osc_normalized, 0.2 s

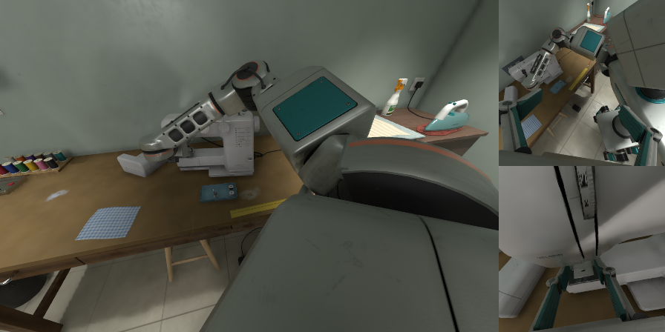R 764 -471 111, 49 -66 -57, -80 -59 0, 50. L 351 42 549, -10 -78 -62, -92 32 -24, 144. Camera 168 -74 521, 42 -68 -61, -85 -53 0

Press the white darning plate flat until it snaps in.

[0.000, 0.000, 0.000, 0.000, 0.000, 0.000, 0.62, 0.000, 0.000, 0.000, 0.000, 0.000, 0.000, -1.00]
